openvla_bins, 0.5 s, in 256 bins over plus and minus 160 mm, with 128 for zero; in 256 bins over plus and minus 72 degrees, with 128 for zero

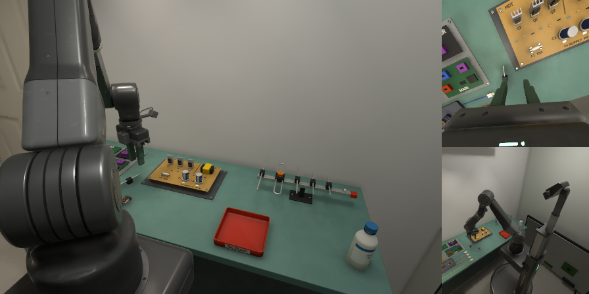R -290 42 852, -3 88 47, 81 29 -50, 35. Base. Camera 549, 3 -88 -47

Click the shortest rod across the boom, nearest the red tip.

97 163 151 128 130 129 80 128 128 128
